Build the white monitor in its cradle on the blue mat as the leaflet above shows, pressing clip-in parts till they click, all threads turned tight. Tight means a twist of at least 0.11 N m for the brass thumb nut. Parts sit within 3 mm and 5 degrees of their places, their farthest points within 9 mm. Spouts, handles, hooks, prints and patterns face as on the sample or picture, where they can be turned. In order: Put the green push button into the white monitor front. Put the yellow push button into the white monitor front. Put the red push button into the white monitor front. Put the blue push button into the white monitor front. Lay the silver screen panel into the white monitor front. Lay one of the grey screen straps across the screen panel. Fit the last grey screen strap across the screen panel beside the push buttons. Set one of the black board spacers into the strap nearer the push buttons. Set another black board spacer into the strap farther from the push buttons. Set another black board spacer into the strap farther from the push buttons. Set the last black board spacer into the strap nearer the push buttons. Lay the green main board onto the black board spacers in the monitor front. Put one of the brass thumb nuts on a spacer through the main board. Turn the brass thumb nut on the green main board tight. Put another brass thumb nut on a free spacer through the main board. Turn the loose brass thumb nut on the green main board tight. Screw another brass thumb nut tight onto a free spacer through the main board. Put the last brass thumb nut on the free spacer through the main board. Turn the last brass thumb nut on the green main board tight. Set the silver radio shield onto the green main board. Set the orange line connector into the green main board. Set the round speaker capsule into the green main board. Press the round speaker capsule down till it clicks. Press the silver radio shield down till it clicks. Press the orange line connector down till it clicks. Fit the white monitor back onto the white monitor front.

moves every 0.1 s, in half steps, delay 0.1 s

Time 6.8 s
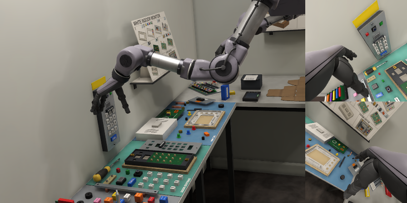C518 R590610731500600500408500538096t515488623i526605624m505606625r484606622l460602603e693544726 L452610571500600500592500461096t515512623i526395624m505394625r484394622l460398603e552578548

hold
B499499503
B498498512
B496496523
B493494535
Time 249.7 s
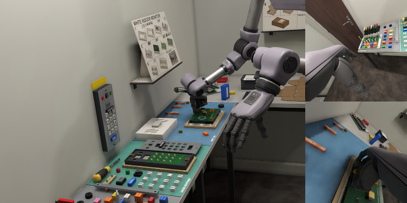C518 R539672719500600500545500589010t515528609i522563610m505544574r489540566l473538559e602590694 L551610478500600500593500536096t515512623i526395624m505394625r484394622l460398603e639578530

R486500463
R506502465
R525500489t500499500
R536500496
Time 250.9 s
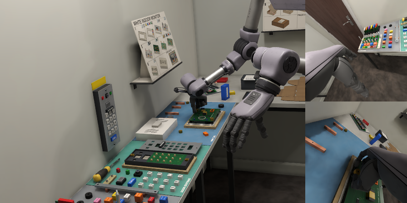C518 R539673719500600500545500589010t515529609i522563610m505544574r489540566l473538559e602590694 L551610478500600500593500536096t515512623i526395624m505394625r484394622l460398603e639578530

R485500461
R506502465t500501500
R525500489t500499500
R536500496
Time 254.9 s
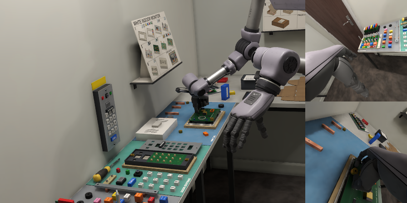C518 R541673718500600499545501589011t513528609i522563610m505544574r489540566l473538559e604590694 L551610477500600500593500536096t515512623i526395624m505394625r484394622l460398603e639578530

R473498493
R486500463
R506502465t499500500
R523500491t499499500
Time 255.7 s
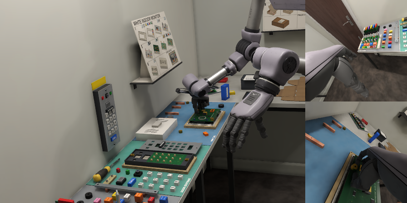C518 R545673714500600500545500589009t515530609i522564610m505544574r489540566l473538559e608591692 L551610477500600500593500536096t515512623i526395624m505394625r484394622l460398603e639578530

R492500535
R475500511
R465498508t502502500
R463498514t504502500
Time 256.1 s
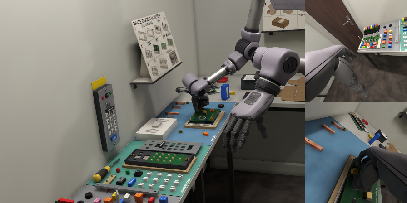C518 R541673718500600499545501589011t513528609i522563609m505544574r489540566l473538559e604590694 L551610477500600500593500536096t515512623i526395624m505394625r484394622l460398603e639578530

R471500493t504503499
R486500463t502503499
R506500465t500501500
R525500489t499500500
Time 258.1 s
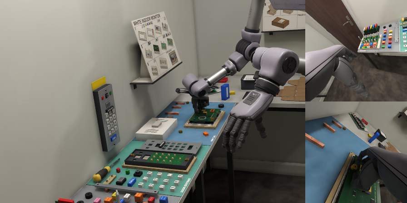C518 R545673713500600500545500589009t515530608i522563610m505544574r489540566l473538559e608591692 L552610477500600500593500536096t515512623i526395624m505394625r484394622l460398603e639578530

R492498535
R475500511
R465500508t502503499
R464498516t504502500
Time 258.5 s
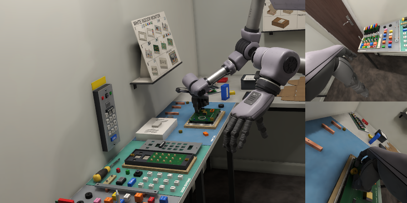C518 R541673718500600499545501589011t513528608i522563609m505544574r489540566l473538559e604590694 L551610477500600500593500536096t515512623i526395624m505394625r484394622l460398603e639578530

R471498493t504503500
R486500463
R506502465t500501500
R525500489t499500500
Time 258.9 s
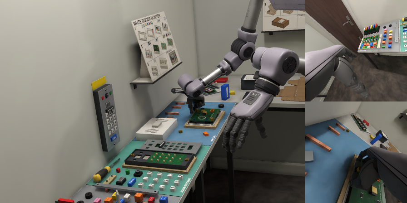C518 R538673714500600500545500589008t516530608i522563609m505544574r489540566l473538559e601590690 L551610477500600500593500536096t515512623i526395624m505394625r484394622l460398603e639578530

R534500496
R537504488
R529504505
R514500535
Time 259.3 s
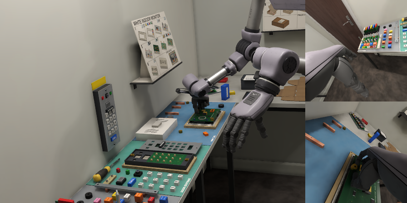C518 R545673714500600500545500589008t515530608i522563609m505544574r489540566l473538559e608591692 L551610477500600500593500536096t515512623i526395624m505394625r484394622l460398603e639578530

R494498533i500499500
R477500509
R476500499
Rt504501500
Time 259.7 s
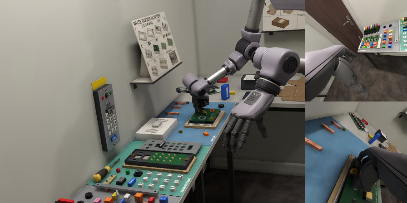C518 R542673717500600499545501589009t513529608i522562609m505544574r489540566l473538559e605590694 L551610477500600500593500536096t515512623i526395624m505394625r484394622l460398603e639578530

R495498505t504502500
hold
R497500504t503503499
R488500514
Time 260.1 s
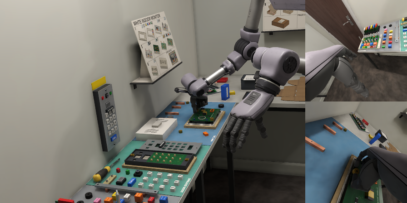C518 R542673717500600500545500589010t515528609i522562609m505544574r489540566l473538559e605590694 L551610478500600500593500536096t515512623i526395624m505394625r484394622l460398603e639578530

R478500517t503504499
R475498493
R484498464t501503499
R506502465t498500500
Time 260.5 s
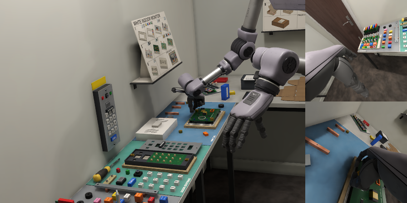C518 R538673715500600500545500589007t518532608i522562609m505544574r489540566l473538559e600590691 L551610478500600500593500536096t515512623i526395624m505394625r484394622l460398603e639578531

R525500489t498499500
R534500496
R541504489i500502501
R545510505
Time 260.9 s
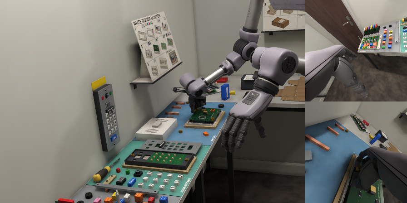C518 R539671714498600500544501590007t516531608i522562609m505544574r489540566l473538559e605591692 L550610478500600500593500536096t515512623i526395624m505394625r484394622l460398603e639578531

R547514527
R529516523i500502501
R475500513t499500500i500501500
R461498511i500501501
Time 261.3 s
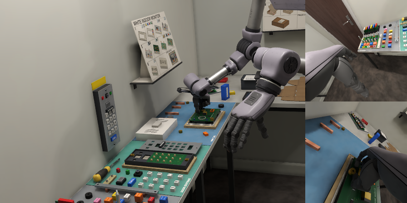C518 R544673717500600500545500589009t512529608i522563609m505544574r489540566l473538559e606590694 L551610478500600500593500536096t515512623i526395624m505394625r484394622l460398603e639578530

R461498515t504501501
R467498496
R482498468t504503500
R506500467t500501500
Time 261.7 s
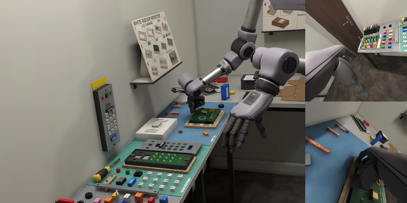C518 R538673716500600500545500589008t516530609i522563610m505544574r489540566l473538559e600590691 L551610478500600500593500536096t515512623i526395624m505394625r484394622l460398603e639578531

R525500489
R534500496i500499499
R539504489
R543510505t500499500i500501500
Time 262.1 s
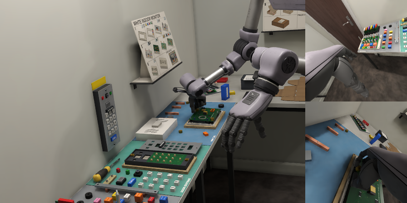C518 R539671714498600500544501590008t516531609i522563609m505544574r489540566l473538559e605591692 L550610478500600500593500536096t515512623i526395624m505394625r484394622l460398603e639578531

R545514527
R515508522i500499500
R473498511
R463498510
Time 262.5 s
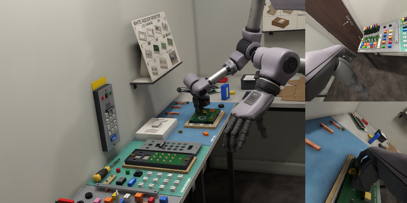C518 R544673717500600499545500589009t512529608i522563610m505544574r489540566l473538559e606590694 L551610478500600500593500536096t515512623i526395624m505394625r484394622l460398603e639578530

R464498516t504501500
R463498496
R472498471t508504500
R504500469t502502500
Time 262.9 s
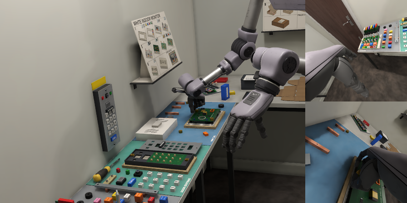C518 R537673716500600500545500589009t516530608i522563610m505544574r489540566l473538559e600590691 L551610478500600500593500536096t515512623i526395624m505394625r484394622l460398603e639578531

R527500489t499500500
R534500496
R539504489
R545508507
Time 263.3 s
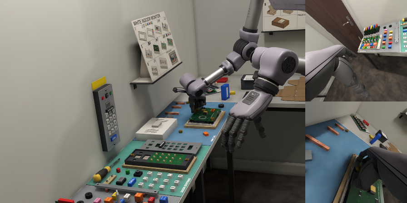C518 R539671714498600500544501590008t516530608i522562609m505544574r489540566l473538559e605591691 L550610478500600500593500536096t515512623i526395624m505394625r484394622l460398603e639578531

R546514529i500502501
R531516524
R505512509i501505502
R469498514t500504499i500501500
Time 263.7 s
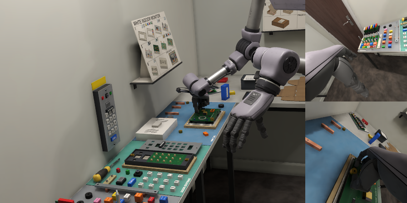C518 R543673717500600499545500589011t515528609i522563610m505544574r489540566l473538559e606590694 L552610477500600500593500536096t515512623i526395624m505394625r484394622l460398603e639578530

R466498518
R473498495t502504499i500499500
R484500466
R506502465t500501500
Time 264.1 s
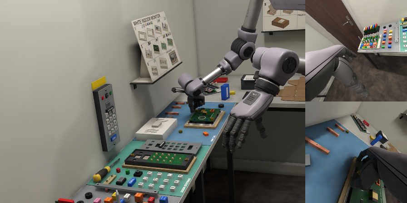C518 R538673715500600500545500589008t515531608i522563610m505544574r489540566l473538559e600590691 L551610478500600500593500536096t515512623i526395624m505394625r484394622l460398603e639578531

R525500489t500499500
R534500496
R541504489
R545508507i500503501
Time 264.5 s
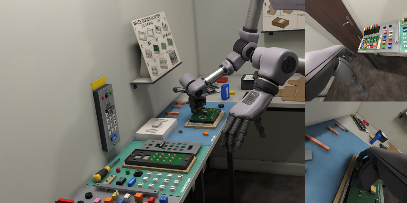C518 R539671714498600500544501590008t515530608i522562609m505544574r489540566l473538559e605591691 L550610478500600500593500536096t515512623i526395624m505394625r484394622l460398603e639578531

R546514529
R531516524
R497508508
R476498505t501503500
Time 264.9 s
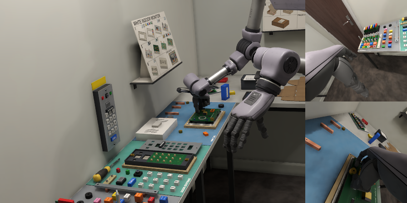C518 R543673717500600499545500589011t514528608i522563610m505544574r489540566l473538559e606590694 L552610477500600500593500536096t515512623i526395624m505394625r484394622l460398603e639578530

hold
Ri500499500
R497498504t502504500
R495498507t502502500i500501500
R486498514t503502499
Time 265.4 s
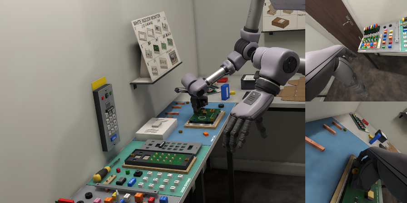C518 R542673717500600500545500589010t514528609i522563610m505544574r489540566l473538559e605590694 L551610477500600500593500536096t515512623i526395624m505394625r484394622l460398603e639578530

R474500519
R473500495
R484498464
R508500465t499499500
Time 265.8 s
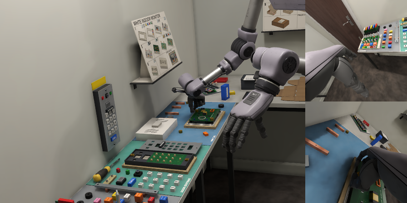C518 R538673717500600500545500589010t517530608i522565610m505544574r489540566l473538559e600590691 L551610478500600500593500536096t515512623i526395624m505394625r484394622l460398603e639578531

R525500491
R534500496
R539504489
R543508505
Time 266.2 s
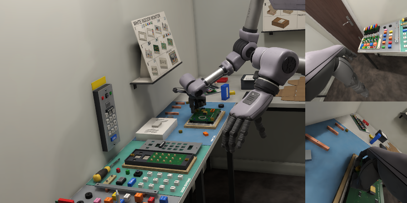C518 R539671714498600500544501590010t516529608i522564609m505544574r489540566l473538559e605591692 L550610478500600500593500536096t515512623i526395624m505394625r484394622l460398603e639578531

R545514527
R529514525i500503502
R487504512
R459498511t500501500
